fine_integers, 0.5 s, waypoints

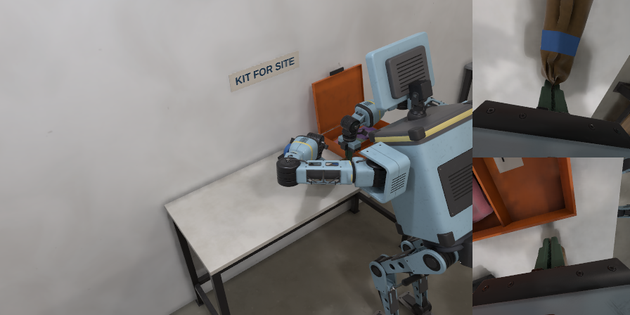R 442 32 58, 0 0 -100, -100 -3 0, 3. L 436 256 58, 1 1 -100, -100 -1 -1, 3. Base. Camera -715 1165 1213, 76 -33 -56, -48 -87 -13
44179,3168,5831,22526,-21859,-33,314,43644,25593,5805,-22280,21956,18,326,0,0,0

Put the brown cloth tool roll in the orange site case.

44347,1565,12745,22544,-21874,-45,306,43755,23937,12777,-22282,21962,-25,441,6,-7,0
